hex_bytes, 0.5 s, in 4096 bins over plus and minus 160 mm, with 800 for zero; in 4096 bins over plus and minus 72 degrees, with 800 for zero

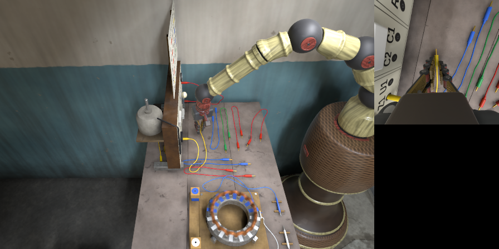R 34 946 861, -6 98 18, 96 0 29, 9. Base. Camera 984, -2 73 69, 100 3 0

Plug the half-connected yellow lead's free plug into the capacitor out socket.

8118126CB7828813B6FF3800800800
